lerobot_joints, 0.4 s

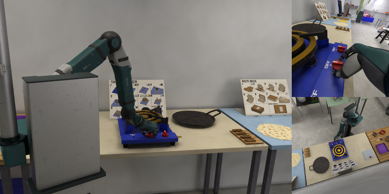R joints 89 45 125 -38 47, 102 -527 892, 44 -30 -84, -57 -82 0, 26, tips 15 19 124, 15 74 126, 7 44 63. Torso joints 708. Base. Camera -970 248 1464, 79 -55 -26, -56 -83 3
{"j1.pos": 89.2, "j2.pos": 45.4, "j3.pos": 125.1, "j4.pos": -38.0, "j5.pos": 46.8, "grip.pos": 27, "thumb_x.pos": 15.3, "thumb_y.pos": 18.6, "thumb_z.pos": 124.3, "index_x.pos": 14.6, "index_y.pos": 74.2, "index_z.pos": 125.6, "middle_x.pos": 6.8, "middle_y.pos": 44.5, "middle_z.pos": 63.2, "t1.pos": 708.1, "forward.pos": 0.0, "left.pos": 0.0, "turn_left.pos": 0.0}

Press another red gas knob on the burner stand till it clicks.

{"j1.pos": 89.2, "j2.pos": 45.4, "j3.pos": 125.1, "j4.pos": -38.0, "j5.pos": 46.8, "grip.pos": 35, "thumb_x.pos": 15.3, "thumb_y.pos": 13.0, "thumb_z.pos": 124.3, "index_x.pos": 14.6, "index_y.pos": 80.2, "index_z.pos": 125.6, "middle_x.pos": 5.8, "middle_y.pos": 43.7, "middle_z.pos": 73.6, "t1.pos": 708.1, "forward.pos": 0.0, "left.pos": 0.0, "turn_left.pos": 0.0}
